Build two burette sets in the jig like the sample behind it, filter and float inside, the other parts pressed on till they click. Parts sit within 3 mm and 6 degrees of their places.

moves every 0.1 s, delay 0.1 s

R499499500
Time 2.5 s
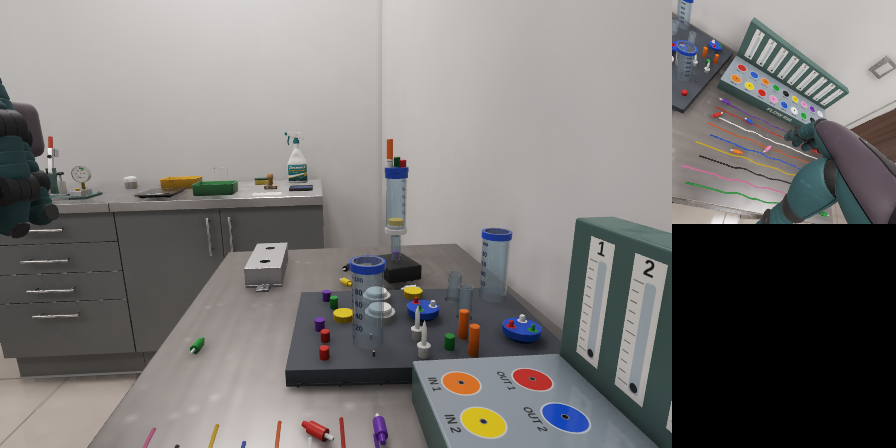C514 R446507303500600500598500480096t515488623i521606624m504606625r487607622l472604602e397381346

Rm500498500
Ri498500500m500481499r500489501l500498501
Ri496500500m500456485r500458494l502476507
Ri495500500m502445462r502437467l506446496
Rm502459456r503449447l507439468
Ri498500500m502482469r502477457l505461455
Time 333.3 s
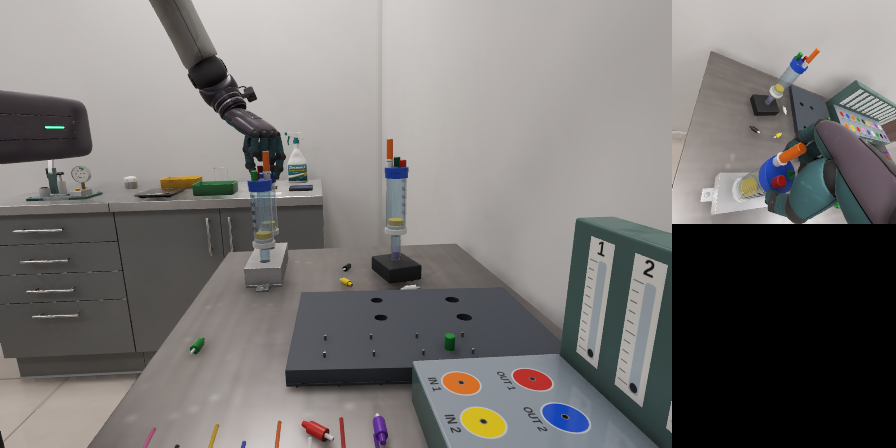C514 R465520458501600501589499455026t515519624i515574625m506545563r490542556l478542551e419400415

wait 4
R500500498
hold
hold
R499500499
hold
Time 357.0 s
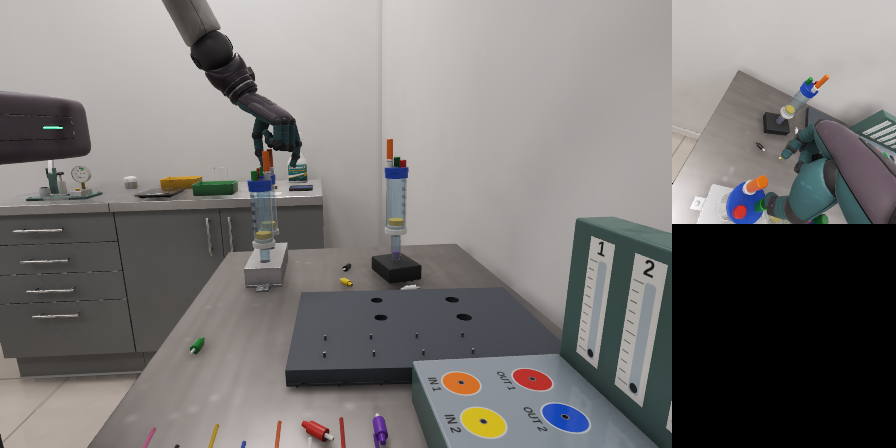C514 R473513453499600509598503480030t515516624i515577626m506544574r490540566l478539560e421391402

hold
hold
hold
R499501499t501501500
R499500499
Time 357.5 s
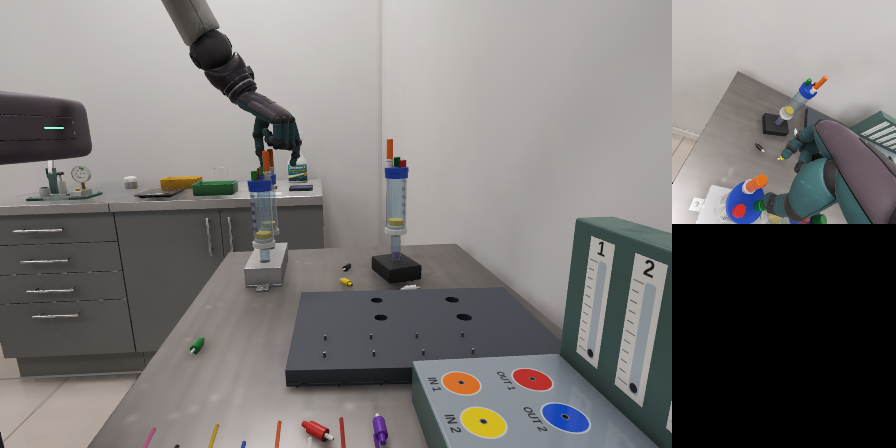C514 R473512453500600508598502480030t515515625i515577626m506544574r490540566l478539560e420391402

R499499499t501501499
R499497499
R498494499
R497491499500499499500t499506500i500493500
R494491500499496499500t499502500i500498500
R490493501497492498500t500507499i501492499m500500499r500500499l500500499
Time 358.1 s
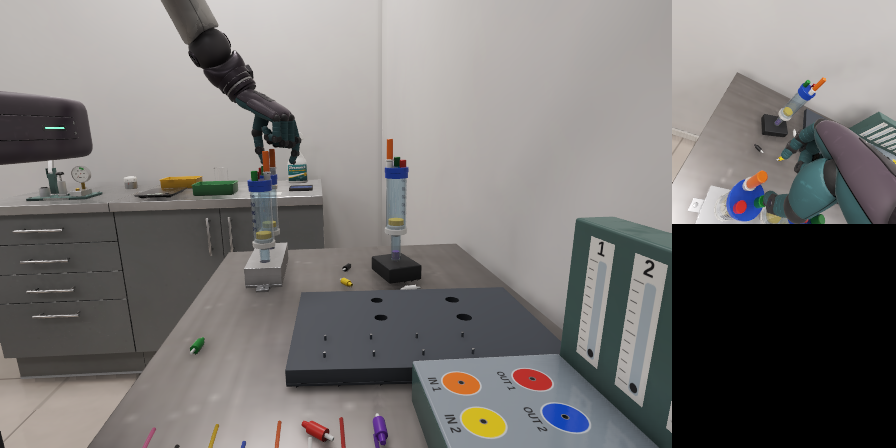C514 R473511453501600508598501480027t516518624i515576626m506544574r490540566l478539560e419390402

R487496503496488497500t499504500i500493500m499500500r499500500l501500500
R485499504496486497500i500495500m500500501r500500501
R484501504496485497500t499503500i499496500m500500501r500500501
R484503503495486497500t500504500i500497500
R486504503496489498500t500501500i500498500
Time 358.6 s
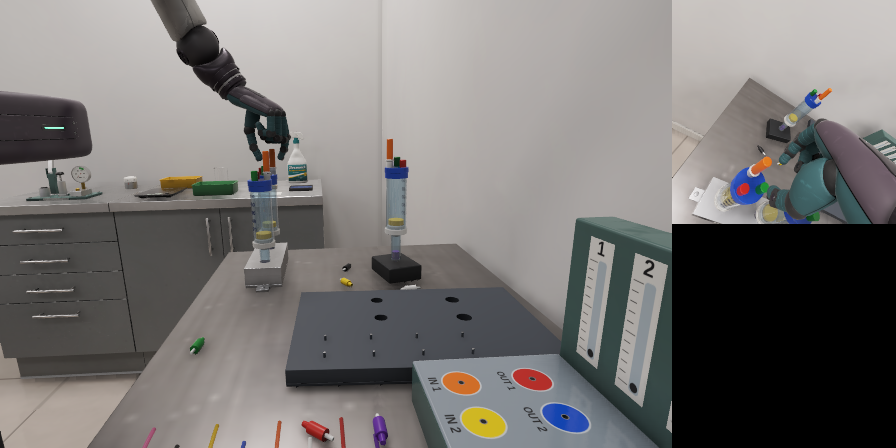C514 R468510454503600504600497495017t515524624i515568626m506543574r490540566l479539560e416389401

R489504502498493499500t501506499i501493498m500500499r500500499l500501499
R493503501499496499500t500502500i500499500m500500499l500501500
Rt500505499i500495499
Rt501509498i501491498m500500497r500500497l500500498
Rt500499500i500502500m500500501r500500501l500499500
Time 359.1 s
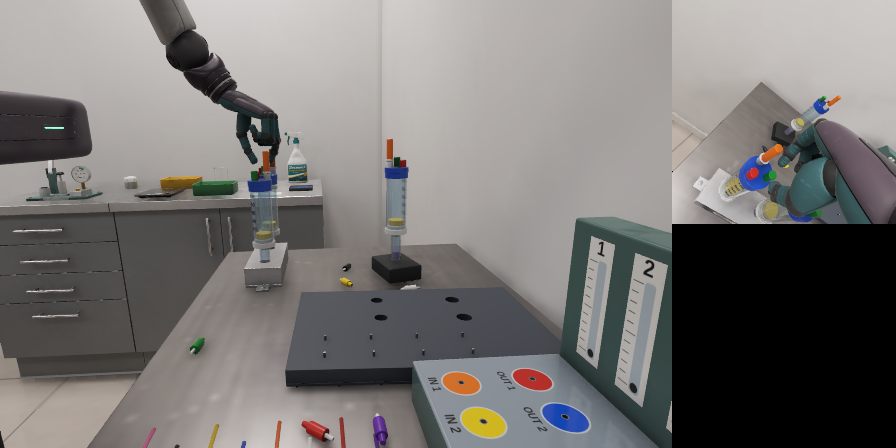C514 R465511455505600500600495506009t515529624i516563625m506543574r490540566l479540559e414389402

Rr500500501
hold
R500502499i499503501l500500501
R501506500
R501510500t500503500i500499500
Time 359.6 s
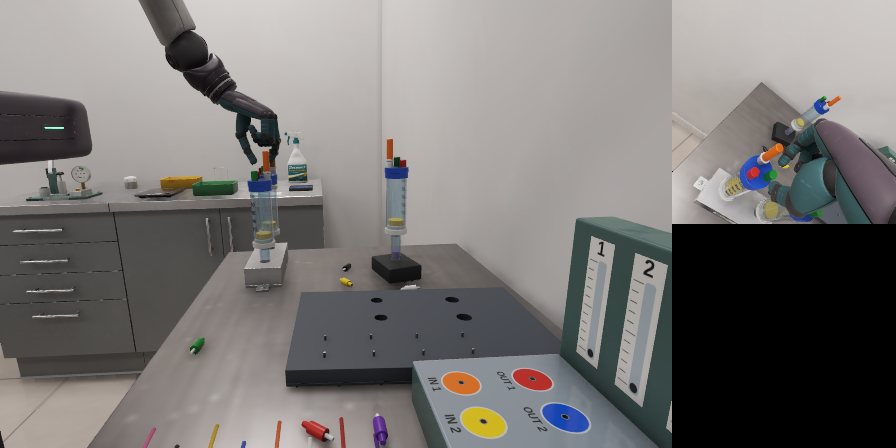C514 R464511455505600500600495506011t515528624i516565625m506543575r490540566l479539559e414389403

R500513500t500506499i500495498m500500497r500500498l501501498
R500511500t500501500i500497499m500500499r500501500l501500500
R499507500t500503499i500495499m500500498r500500498l500500498
Rm500500497r500500497l500500498
Rr500500497
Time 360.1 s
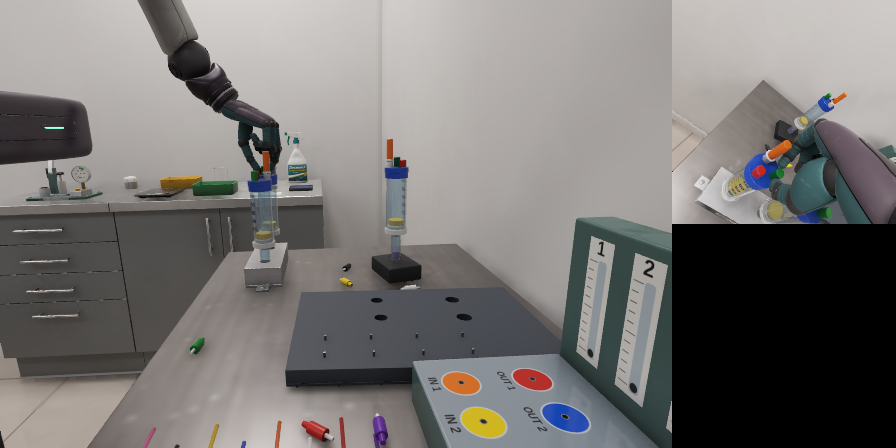C514 R465515455505600500600495506006t515532623i516561624m506543573r490540565l479539559e415391406

Rt500501501i500499501m500500503r500500502l500500502
Rt500498501i500502501
Rt500500501i500501500m500500502r500500502l500500502
Rt500504499i500496499m500500497r500501498l501501498
Rr500500497
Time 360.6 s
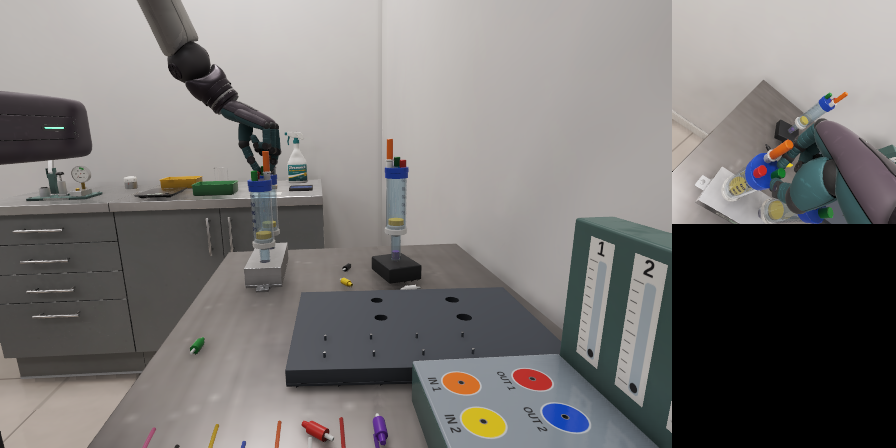C514 R465516455505600500600495506004t515532624i516560625m506543574r490540565l478539559e415391406

R500498499t500503501i500499501m500500501r500500501l500500501
R500496499t500502500i500500499l500499502
R500495499t500504499i500497499m500500499r500500499l500500499
R499495499m500500497
Rt501505499i501494499r500500497
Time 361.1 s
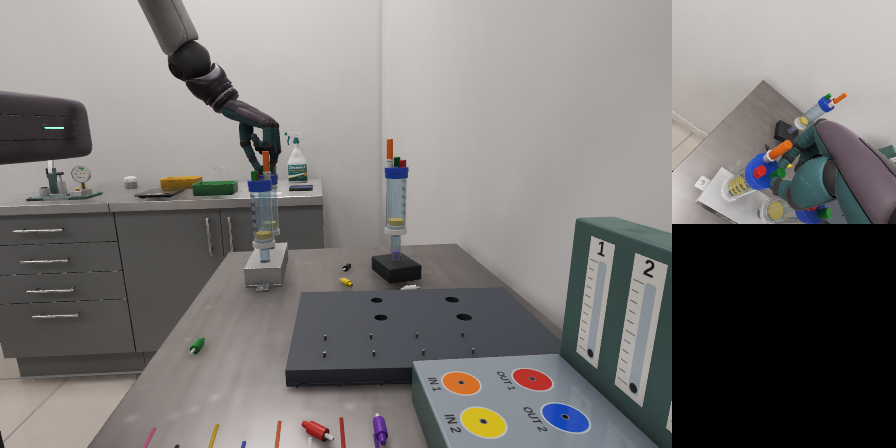C514 R465515455505600500600495506002t515535624i516559625m506543573r490540565l479539559e415391405

Rm500500497r500500497l500500498
Rm500500497l500500498
Rm500500497r500501498l500501498
Rm500501498r500501498l500501498
R499498499t500508498i501494498
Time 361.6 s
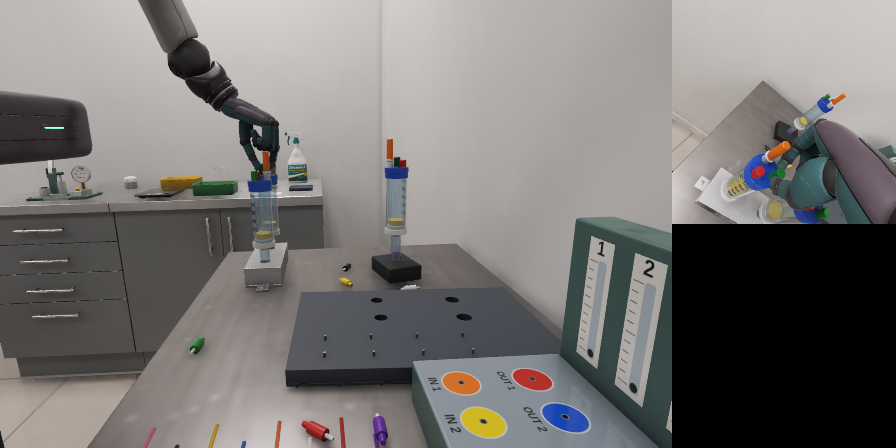C514 R465514455505600500600495506001t516535624i516558625m507544567r490541560l478540555e415391405

R499494499t501513496i502489496m500500499
R499488499t501515495i502486495m500500498r499501498l500501498
R499483498m500500497
R499479499t501515495i502486495r500501498
R499478499500500501500t501513496i502488496m500501498r500501498l500500499
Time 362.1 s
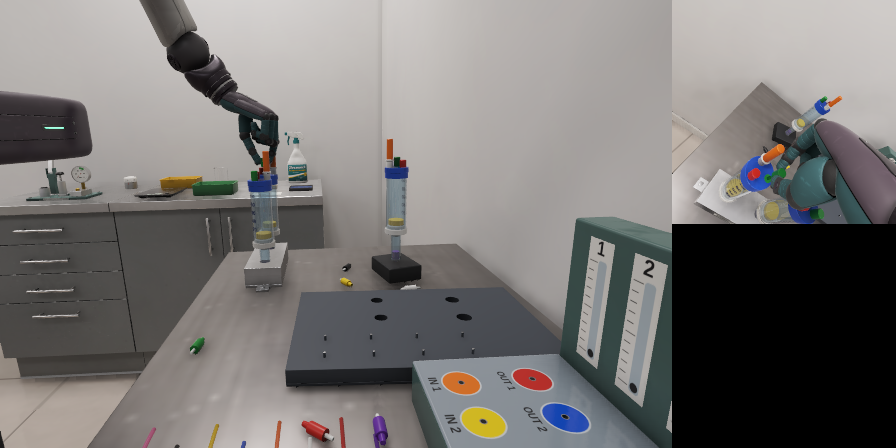C514 R465511455505600500600495506000t515536624i516558625m507544565r490542558l478542552e414389403

R499478499t501508498i501493498
R500480499t501506498i501494498
R500482499l501500500
R499488499m500499501r500500501
R499493499l501500501
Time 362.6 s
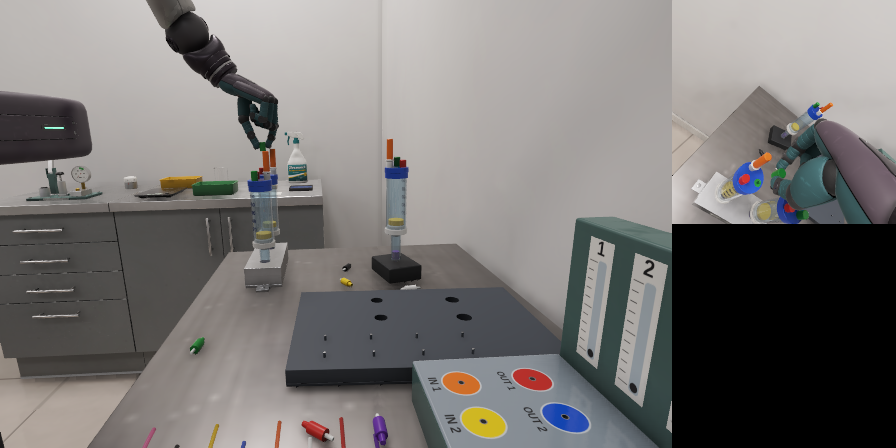C514 R465503455505600500600495506001t515535624i516558625m507545563r490543556l478542551e413385398

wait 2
R499499499
hold
R499503499
R499510500501500499500
R500518500502500499500e507509511
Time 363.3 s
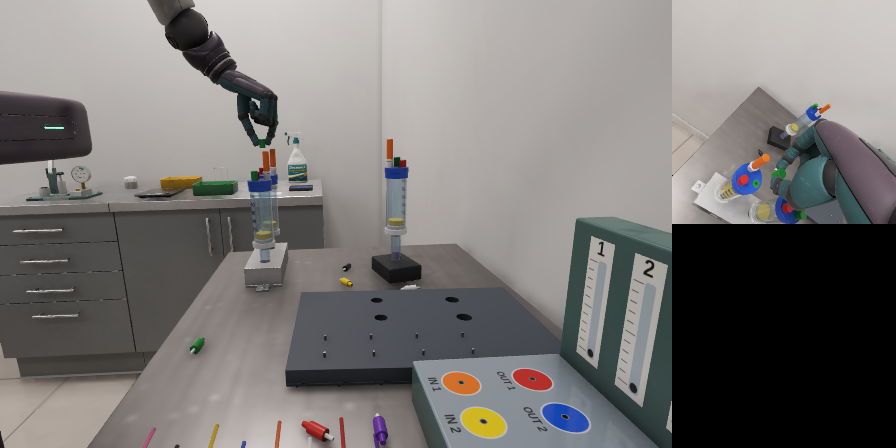C514 R465502455505600501600495506001t515535624i516558625m507544564r490543557l479542552e412385397

R500523500503500499500
R500524499
R499521499503500500500
R499517499
R499513499
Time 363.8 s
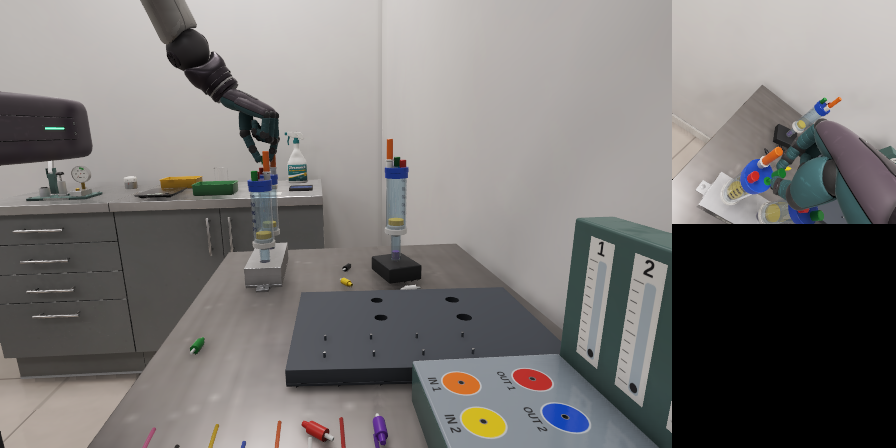C514 R465511455505600504600495506001t515535624i516558625m507544564r490543557l479542552e415388402

R499510499
R499509499
R499507499
hold
hold
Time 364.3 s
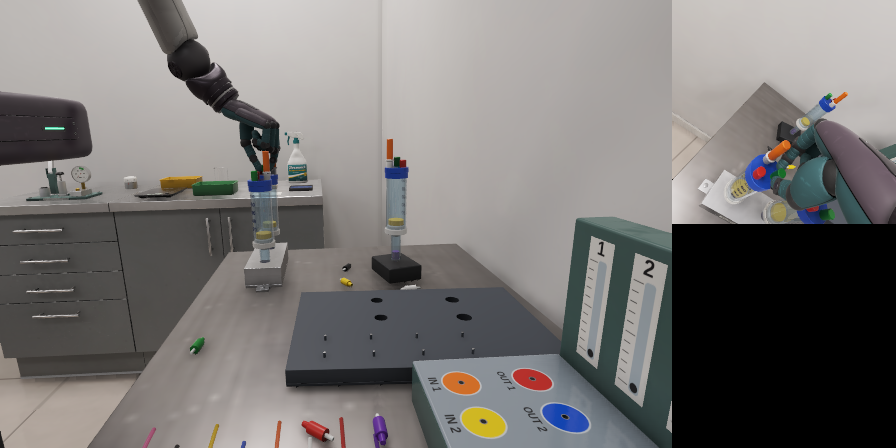C514 R465515455505600504600495506001t515535624i516558625m507544564r490543557l479542552e416391405

hold
hold
Rt501504499i500497499
Rt499500500i500499500
Rt500498500i500502500
Rt500496500i500504500
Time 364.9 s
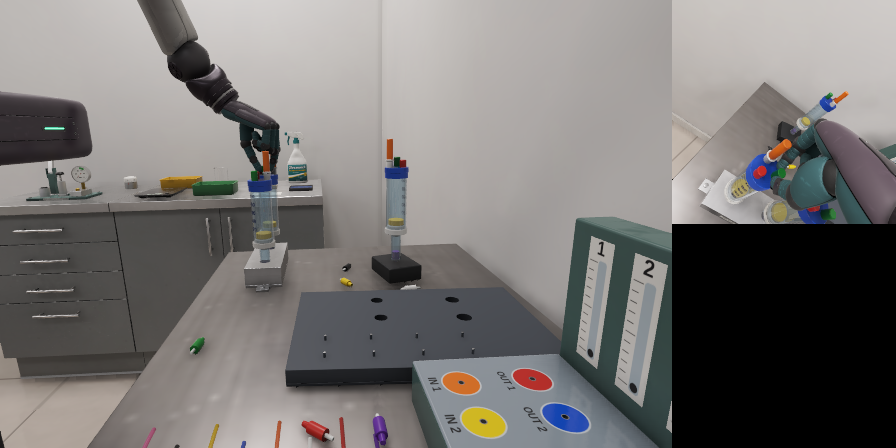C514 R465516455505600504600495506002t515535624i516559625m507544564r490543557l479542552e416391405

Rt500494500i499506500m500500502r500500502l500499502
Rm500498504r500498504l500498504
Rt500497500m500497505r500500504l500500503
Ri500501500m500498504r500498506l500500503
R499497499m500500502l500500502
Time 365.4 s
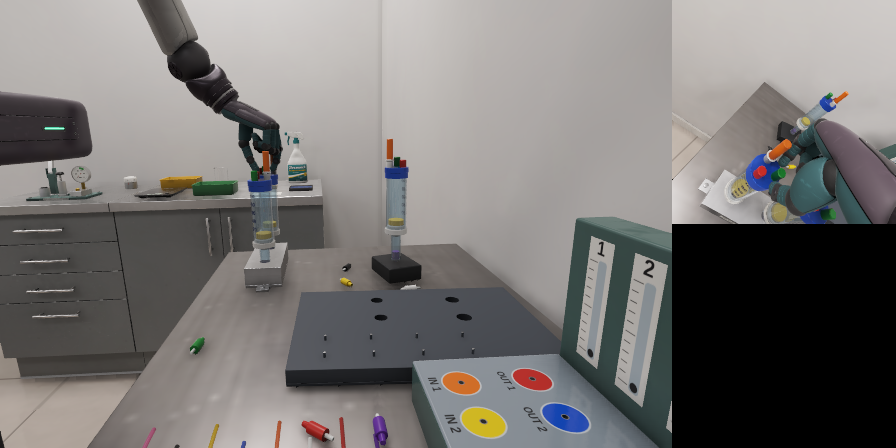C514 R465516455505600504600495506010t515528624i515565625m507542568r490541561l478540555e416391405

R499493499m500500502
R500489499t501489500i500511500m499500502r500500502l500500501
R502487498t501488500i500512500m499500502l500500501
R507486498501500501500t500490500m500501502
R513486498502500502500m500502503
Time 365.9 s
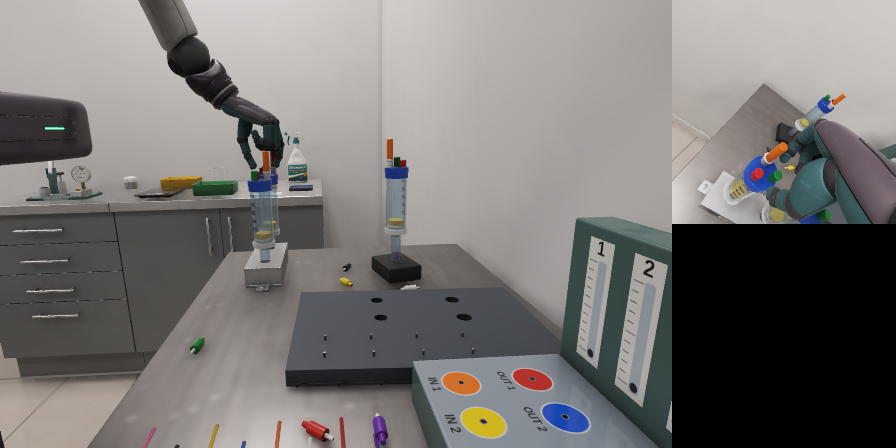C514 R465513455505600504600495506022t515520624i515573626m506542572r490540566l478540558e415390403

R518489498503500503500l501499501
R520492498503500503500
R517496498
R512501499l500500501
R506503499
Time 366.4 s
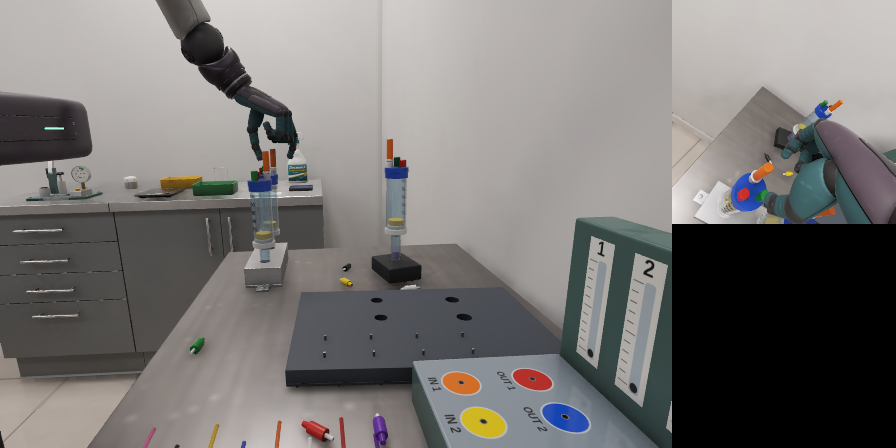C514 R472509455502600507600498506029t515516624i515577625m506544574r490540566l479539559e418388399

R503502499
hold
hold
hold
R499502499500500501500
R499504500
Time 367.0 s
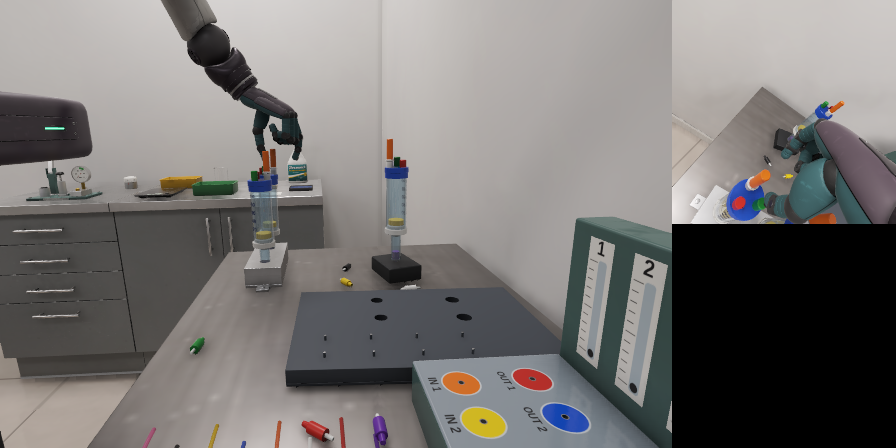C514 R474510455502600508600498506029t515516624i515577625m506544574r490540566l478539560e419389400

R499506500
R499507499
hold
R499503499
hold
